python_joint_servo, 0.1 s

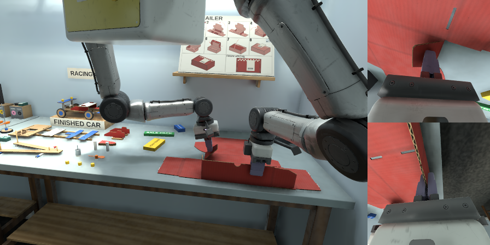R joints -2 42 -41 116 29 -82 -73, 290 -241 55, 3 3 -100, -87 -49 -4, 2. L joints 9 5 -44 93 14 -82 75, 375 -14 45, 12 -21 -97, -49 84 -24, 0. Torso joints 521. Base. Camera -369 -450 395, 76 59 -28, 62 -78 4
right.servo_j([-0.035, 0.735, -0.710, 2.019, 0.510, -1.427, -1.269])
right.gripper.move(0.002)
left.servo_j([0.149, 0.095, -0.773, 1.630, 0.237, -1.437, 1.306])
left.gripper.move(0.000)
torso.move(0.521)
base.move(0.000, 0.000, 0.000)

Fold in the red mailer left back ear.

right.servo_j([-0.032, 0.732, -0.722, 2.018, 0.497, -1.437, -1.275])
right.gripper.move(0.000)
left.servo_j([0.230, 0.012, -0.821, 1.448, 0.196, -1.512, 1.342])
